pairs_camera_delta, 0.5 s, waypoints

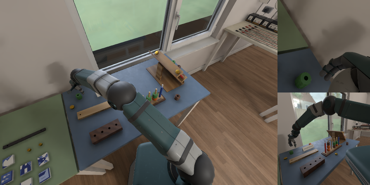R -416 -16 809, 0 58 81, -78 -51 36, 52, tips 15 13 124, 24 80 125, 7 81 125. Base. Camera 1530, 0 -59 -81

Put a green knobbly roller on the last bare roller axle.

position x=-40 y=+19 z=+33 rotation rx=+0.0 ry=-0.9 rz=-1.2 grip=+1 thumb thumb_x=+0 thumb_y=+0 thumb_z=+0 index index_x=+0 index_y=+0 index_z=+0 middle middle_x=+0 middle_y=+1 middle_z=+0 | base forward=+0 left=+0 turn_left=+0.0
